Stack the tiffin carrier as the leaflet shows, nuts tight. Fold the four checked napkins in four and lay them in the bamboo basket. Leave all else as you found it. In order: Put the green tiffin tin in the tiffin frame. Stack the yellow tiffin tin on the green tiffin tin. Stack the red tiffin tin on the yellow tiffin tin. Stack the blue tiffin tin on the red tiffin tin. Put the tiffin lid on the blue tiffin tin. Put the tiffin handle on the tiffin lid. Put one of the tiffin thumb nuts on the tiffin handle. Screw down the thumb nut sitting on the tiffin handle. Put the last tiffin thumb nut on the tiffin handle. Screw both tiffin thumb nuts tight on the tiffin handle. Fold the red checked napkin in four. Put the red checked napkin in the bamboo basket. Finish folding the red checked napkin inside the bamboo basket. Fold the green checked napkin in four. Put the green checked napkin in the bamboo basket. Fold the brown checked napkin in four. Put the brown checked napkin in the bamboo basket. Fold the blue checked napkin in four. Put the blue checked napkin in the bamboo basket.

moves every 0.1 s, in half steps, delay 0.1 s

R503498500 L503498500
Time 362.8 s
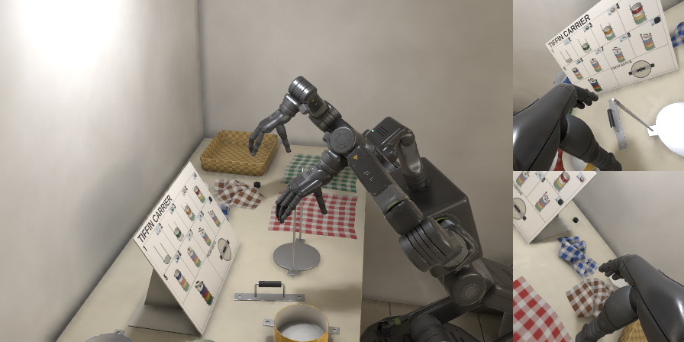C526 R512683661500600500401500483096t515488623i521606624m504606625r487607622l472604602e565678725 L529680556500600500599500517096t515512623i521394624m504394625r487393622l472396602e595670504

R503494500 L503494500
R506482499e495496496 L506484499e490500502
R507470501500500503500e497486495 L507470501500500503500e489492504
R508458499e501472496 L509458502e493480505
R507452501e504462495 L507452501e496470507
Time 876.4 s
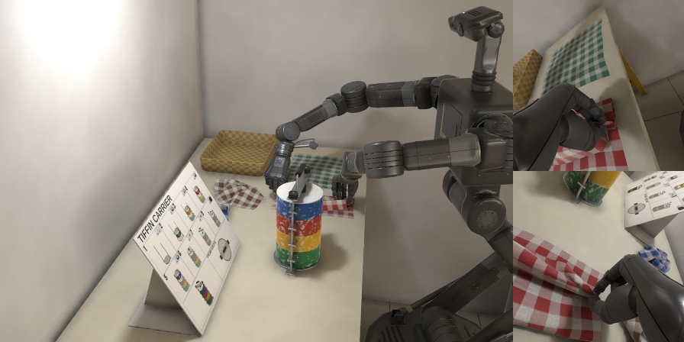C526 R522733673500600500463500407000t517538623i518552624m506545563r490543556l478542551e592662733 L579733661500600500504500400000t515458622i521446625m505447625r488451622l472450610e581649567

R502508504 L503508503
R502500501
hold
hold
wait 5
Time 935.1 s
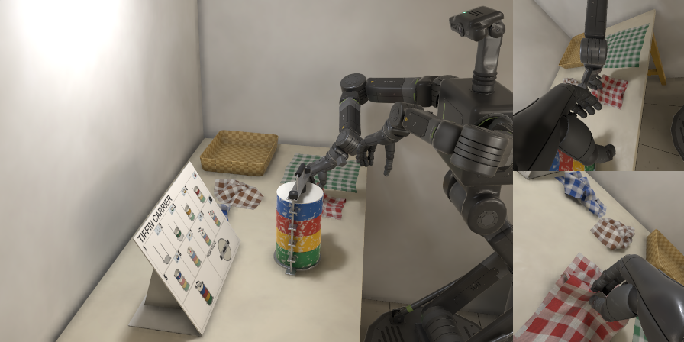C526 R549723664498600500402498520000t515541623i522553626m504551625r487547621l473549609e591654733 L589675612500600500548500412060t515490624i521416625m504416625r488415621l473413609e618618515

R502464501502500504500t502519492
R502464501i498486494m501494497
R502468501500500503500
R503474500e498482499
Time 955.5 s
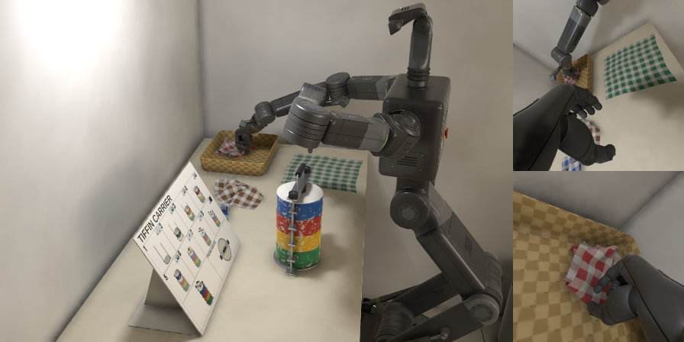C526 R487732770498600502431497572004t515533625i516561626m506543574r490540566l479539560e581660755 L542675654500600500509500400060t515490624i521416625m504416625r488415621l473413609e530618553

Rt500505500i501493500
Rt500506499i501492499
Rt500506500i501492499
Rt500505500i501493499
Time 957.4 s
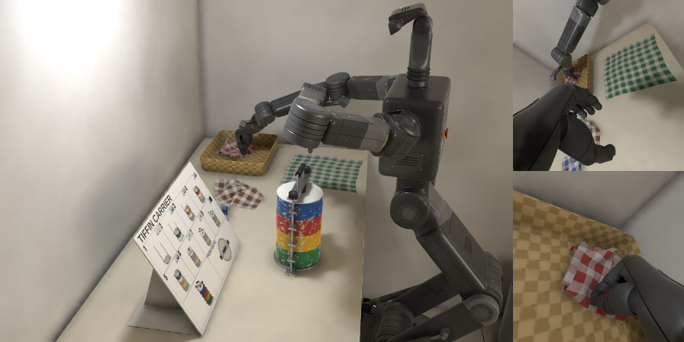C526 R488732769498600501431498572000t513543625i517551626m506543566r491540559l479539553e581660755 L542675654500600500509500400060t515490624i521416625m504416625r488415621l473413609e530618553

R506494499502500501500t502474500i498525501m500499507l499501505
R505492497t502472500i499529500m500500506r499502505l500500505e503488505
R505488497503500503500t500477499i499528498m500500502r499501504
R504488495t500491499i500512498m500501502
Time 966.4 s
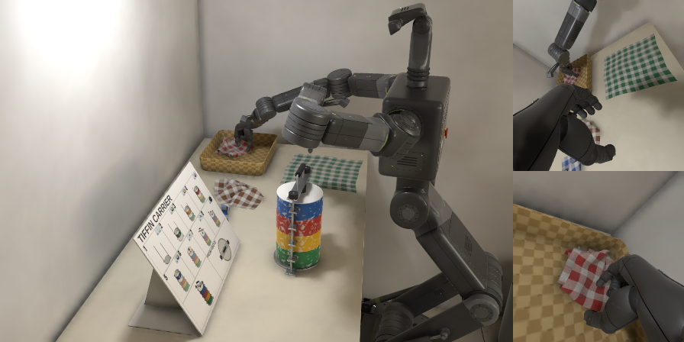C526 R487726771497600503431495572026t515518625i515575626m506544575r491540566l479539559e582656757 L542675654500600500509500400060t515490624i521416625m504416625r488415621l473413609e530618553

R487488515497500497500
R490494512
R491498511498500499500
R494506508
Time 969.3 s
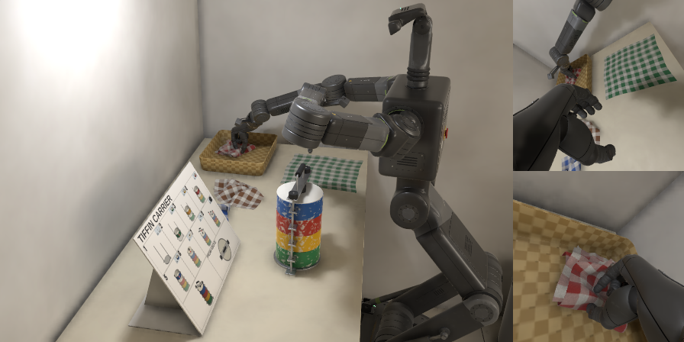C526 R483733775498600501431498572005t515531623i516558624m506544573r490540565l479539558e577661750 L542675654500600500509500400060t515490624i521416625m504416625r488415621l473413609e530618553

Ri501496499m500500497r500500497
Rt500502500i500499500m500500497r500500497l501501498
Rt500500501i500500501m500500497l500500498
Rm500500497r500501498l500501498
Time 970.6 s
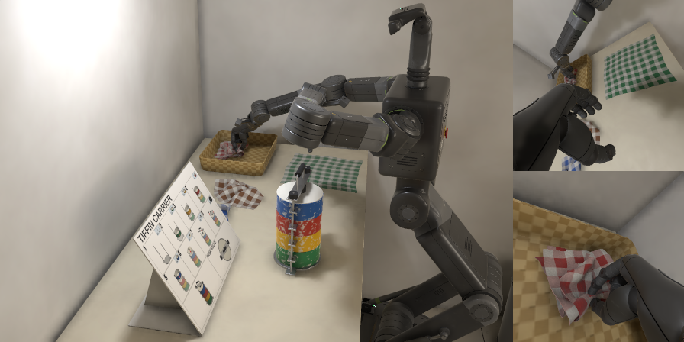C526 R483733775498600501431498572000t512539622i522551624m506545564r490542557l478541552e577661750 L542675654500600500509500400060t515490624i521416625m504416625r488415621l473413609e530618553

Rt506516495i500484493r500501499
Rt506516494
Rt507517494
Ri503483492
R502496501
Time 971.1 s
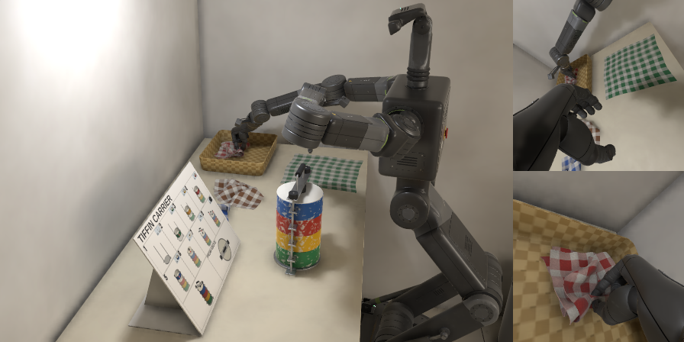C526 R483733775498600501431498572000t509538622i517551624m506545563r490543556l478541551e577661750 L542675654500600500509500400060t515490624i521416625m504416625r488415621l473413609e530618553

R502490501
R503480500
R503470500
R503466500
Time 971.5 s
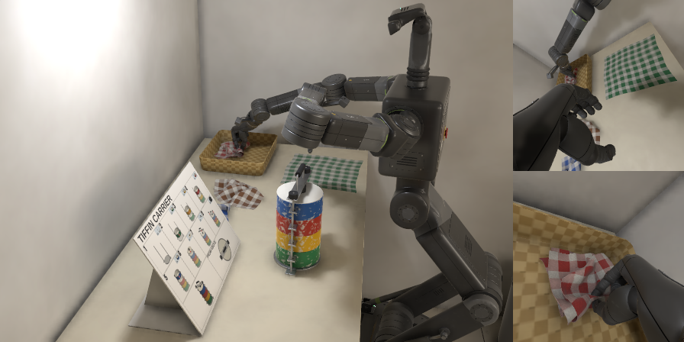C526 R483730775498600501431498572000t509538622i517551624m506545563r490543556l478541551e577659752 L542675654500600500509500400060t515490624i521416625m504416625r488415621l473413609e530618553

R503466500500496500500
R503466497502494501500
R503466497503494503500
R503466497503494503500
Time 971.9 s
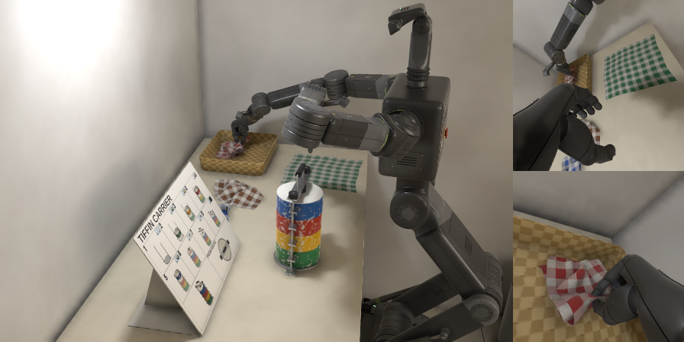C526 R484724775498600502429497570000t509538622i517551624m506545563r490543556l478541551e579656754 L542675654500600500509500400060t515490624i521416625m504416625r488415621l473413609e530618553

R503466497502494501500
R503468497500494503500
R503476497
R503486497
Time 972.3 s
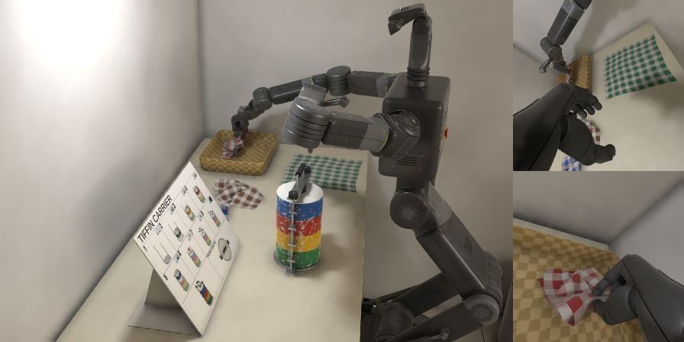C526 R484718774496600503426495567000t509538622i517551624m506545563r490543556l478541551e581653757 L542675654500600500509500400060t515490624i521416625m504416625r488415621l473413609e530618553

R501492498
hold
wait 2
R503488497502494501500
R501478496503490503500
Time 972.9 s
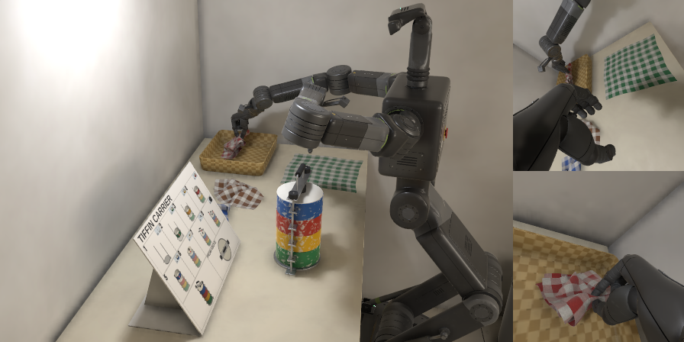C526 R483718774496600503426495567000t509538622i517551624m506545563r490543556l478541551e582653757 L542675654500600500509500400060t515490624i521416625m504416625r488415621l473413609e530618553

R502464494503486505500
R501458493503484505500e517476517
R502454494503482505500e519474518
R502452494503480505500
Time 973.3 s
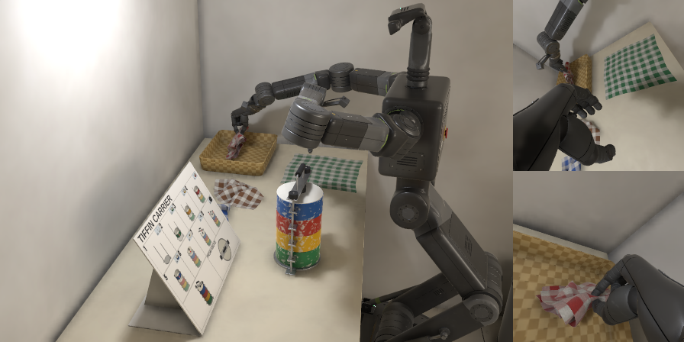C526 R483711773493600505420491559000t509538622i517551624m506545563r490543556l478541551e585649761 L542675654500600500509500400060t515490624i521416625m504416625r488415621l473413609e530618553

R504452493503480505500
R501454493503482505500
R501462493502484504500
R501474496500488503500
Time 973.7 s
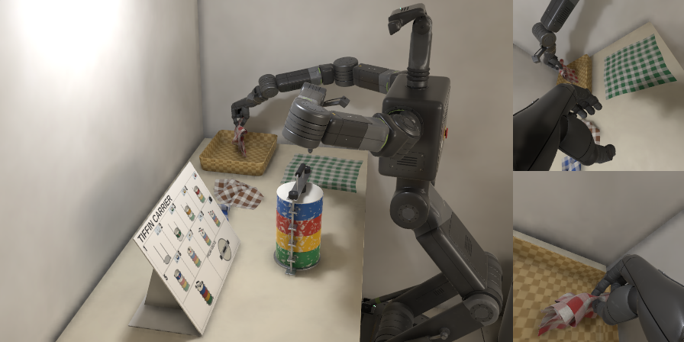C526 R483703772489599506414487549000t509538622i517551624m506545563r490543556l478541551e588646764 L542675654500600500509500400060t515490624i521416625m504416625r488415621l473413609e530618553

R503484497502494501500
hold
hold
hold
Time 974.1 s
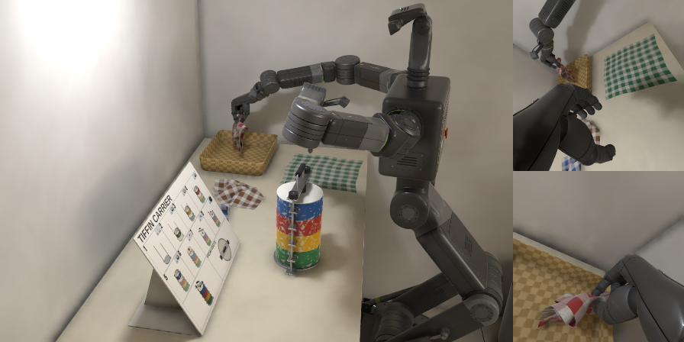C526 R483700772488599506412486545000t509538622i517551624m506545563r490543556l478541551e589645764 L542675654500600500509500400060t515490624i521416625m504416625r488415621l473413609e530618553

hold
hold
hold
hold
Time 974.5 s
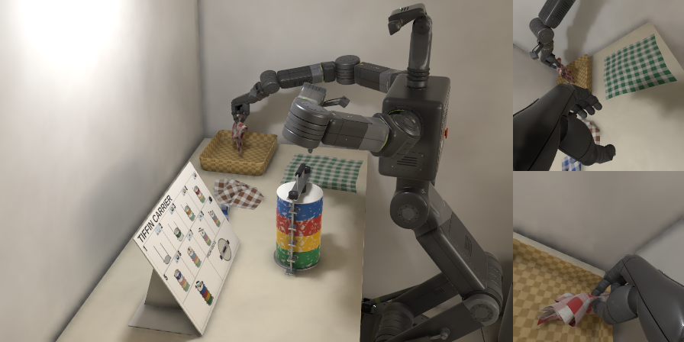C526 R483700772488599506412486545000t509538622i517551624m506545563r490543556l478541551e589645764 L542675654500600500509500400060t515490624i521416625m504416625r488415621l473413609e530618553

hold
hold
hold
hold
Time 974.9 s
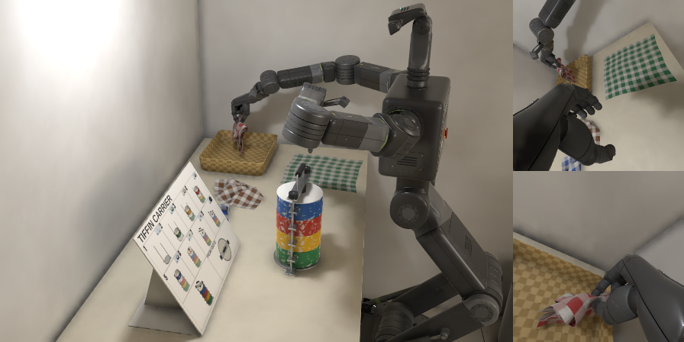C526 R483700772488599506412486545000t509538622i517551624m506545563r490543556l478541551e589645764 L542675654500600500509500400060t515490624i521416625m504416625r488415621l473413609e530618553

hold
hold
hold
hold
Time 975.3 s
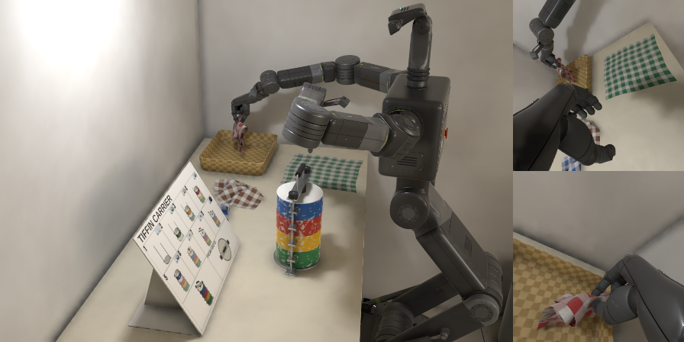C526 R483700772488599506412486545000t509538622i517551624m506545563r490543556l478541551e589645764 L542675654500600500509500400060t515490624i521416625m504416625r488415621l473413609e530618553

hold
hold
hold
hold
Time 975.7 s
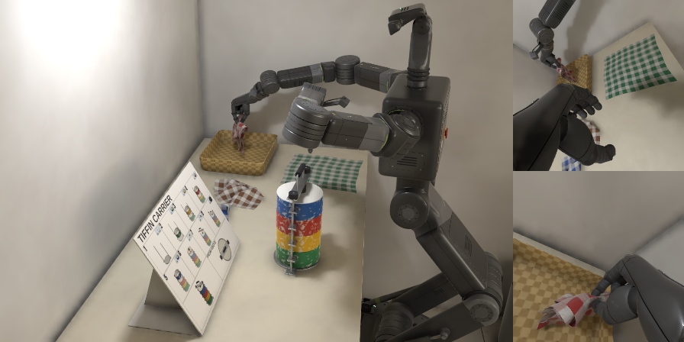C526 R483700772488599506412486545000t509538622i517551624m506545563r490543556l478541551e589645764 L542675654500600500509500400060t515490624i521416625m504416625r488415621l473413609e530618553

hold
hold
hold
hold
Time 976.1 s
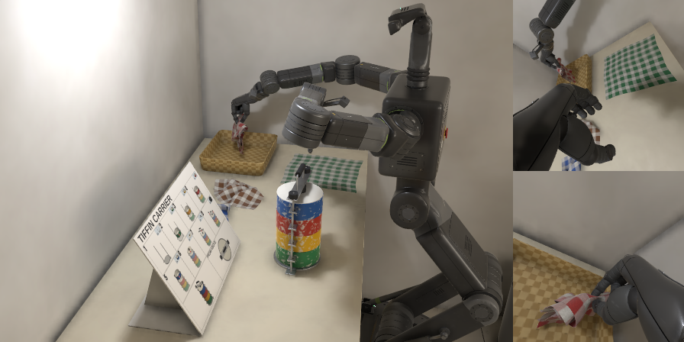C526 R483700772488599506412486545000t509538622i517551624m506545563r490543556l478541551e589645764 L542675654500600500509500400060t515490624i521416625m504416625r488415621l473413609e530618553

hold
R508484494
R513468487
R522450479
R529440474e524466515
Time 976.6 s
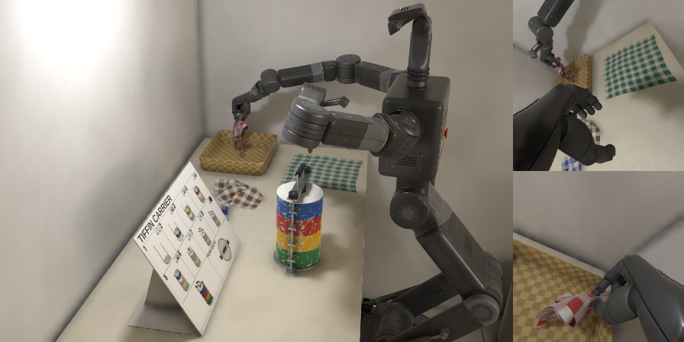C526 R485697770488599506412486545000t509538622i517551624m506545563r490543556l478541551e591643766 L542675654500600500509500400060t515490624i521416625m504416625r488415621l473413609e530618553

R531434471e523462513
R530436473
R523448478
R517462483
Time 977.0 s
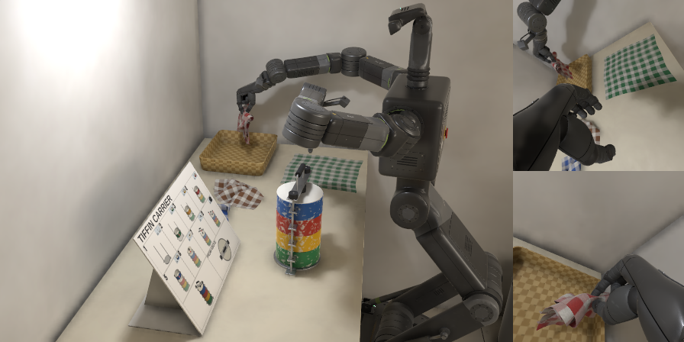C526 R490685765487599507412486545000t509538622i517551624m506545563r490543556l478541551e596636768 L542675654500600500509500400060t515490624i521416625m504416625r488415621l473413609e530618553

R510480490
hold
R501496498
R501496498
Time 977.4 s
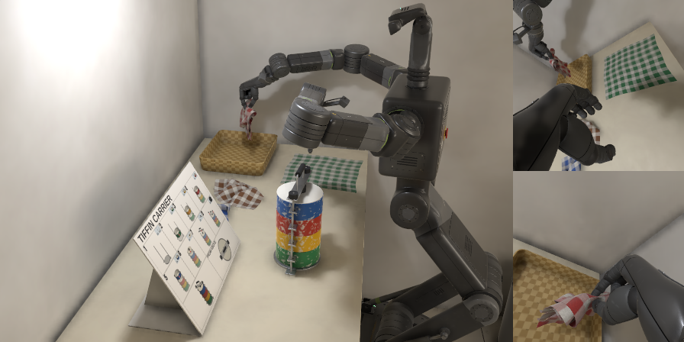C526 R492682764488599506412486545000t509538622i517551624m506545563r490543556l478541551e596635768 L542675654500600500509500400060t515490624i521416625m504416625r488415621l473413609e530618553

hold
hold
hold
hold
R474506513
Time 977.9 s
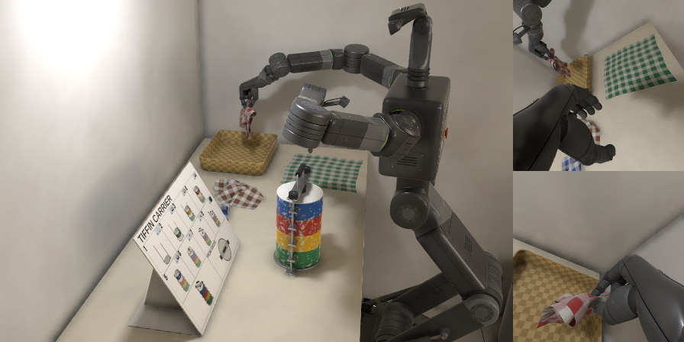C526 R492681764488599506412486545000t509538622i517551624m506545563r490543556l478541551e596635768 L542675654500600500509500400060t515490624i521416625m504416625r488415621l473413609e530618553

R461510520
R509496495
R570478465e556480530
R540484483
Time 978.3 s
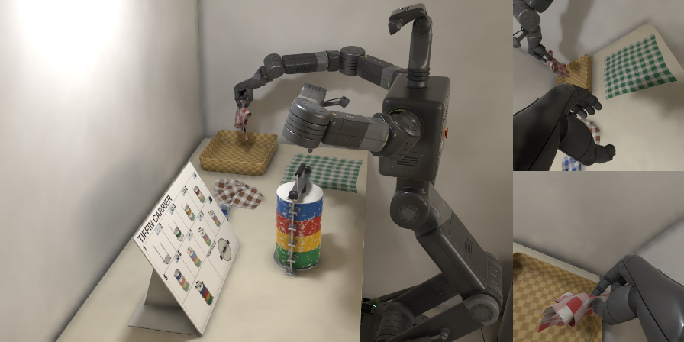C526 R490682764488599506412487545000t509538622i517551624m506545563r490543556l478541551e598635769 L541675654500600500509500400060t515490624i521416625m504416625r488415621l473413609e530618553

R460508524
R463512516
R539490475
R543486479
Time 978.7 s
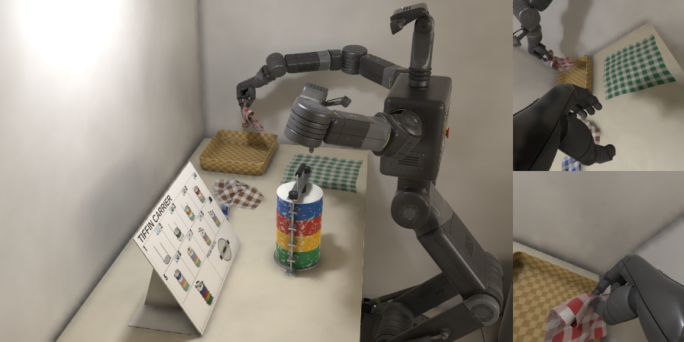C526 R490682764488599506412487545000t509538622i517551624m506545563r490543556l478541551e597635769 L542675654500600500509500400060t515490624i521416625m504416625r488415621l473413609e530618553

R471504520e468500482
R458508523e461502478
R527492483e524492512
R562480465e554488529
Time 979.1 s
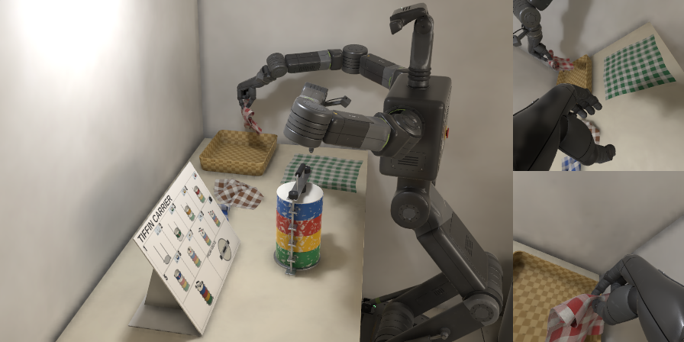C526 R489682765488599506412487545000t509538622i517551624m506545563r490543556l478541551e596635768 L542675654500600500509500400060t515490624i521416625m504416625r488415621l473413609e530618553

R522488492
R479504514
R470508514
hold
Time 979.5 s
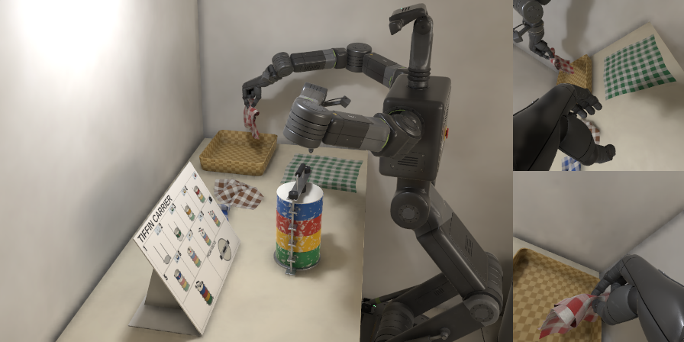C526 R493681763488599506412486545000t509538622i517551624m506545563r490543556l478541551e596635768 L542675654500600500509500400060t515490624i521416625m504416625r488415621l473413609e530618553

hold
hold
hold
hold
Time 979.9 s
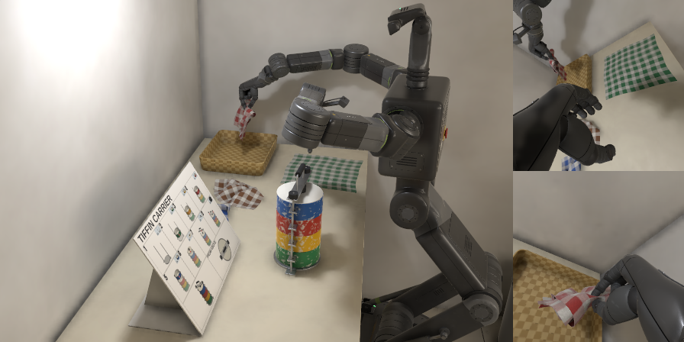C526 R492682764488599506412486545000t509538622i517551624m506545563r490543556l478541551e596635768 L542675654500600500509500400060t515490624i521416625m504416625r488415621l473413609e530618553

hold
R501498498
hold
hold
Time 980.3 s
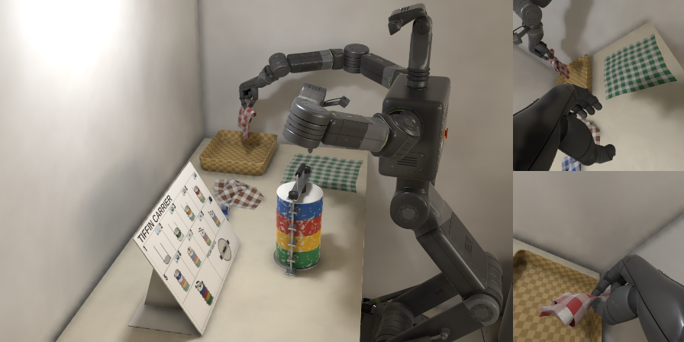C526 R492682764488599506412486545000t509538622i517551624m506545563r490543556l478541551e596635768 L542675654500600500509500400060t515490624i521416625m504416625r488415621l473413609e530618553

hold
hold
hold
hold
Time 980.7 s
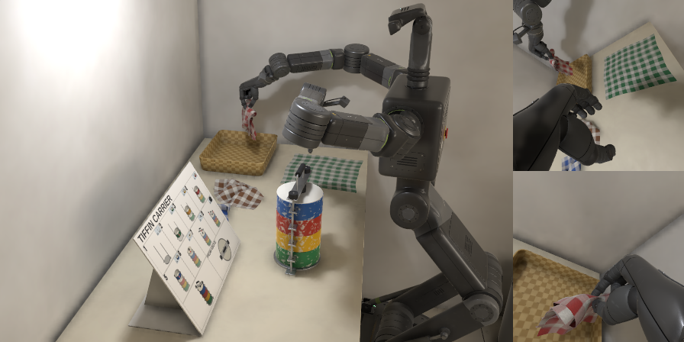C526 R492682764488599506412486545000t509538622i517551624m506545563r490543556l478541551e596635768 L542675654500600500509500400060t515490624i521416625m504416625r488415621l473413609e530618553

hold
hold
hold
hold
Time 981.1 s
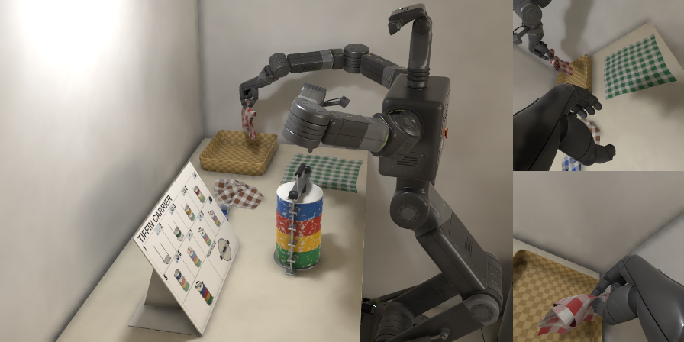C526 R492682764488599506412486545000t509538622i517551624m506545563r490543556l478541551e596635768 L542675654500600500509500400060t515490624i521416625m504416625r488415621l473413609e530618553

hold
hold
hold
hold
